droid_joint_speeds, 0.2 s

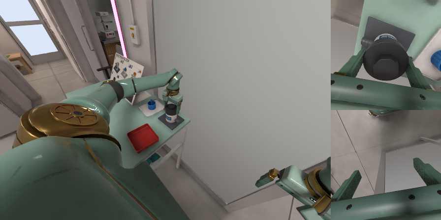R joints 93 34 -96 115 -126 101 -130, 396 -114 166, 0 0 -100, 0 100 0, 110. L joints 54 60 -51 87 -146 112 172, 476 427 101, -1 0 -100, -15 99 0, 81. Torso joints 387. Base. Head 49 43. Camera 105 63 579, 48 55 -68, 75 -66 0

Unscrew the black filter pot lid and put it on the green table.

[-0.01, 0.00, 0.00, -0.01, -0.01, -0.01, 0.00, 0.00, -0.48, -0.28, 0.83, -0.03, -0.72, 0.57, -0.05, 0.36, 0.004, 0.000, 0.000, 0.00, 0.00, 0.00]
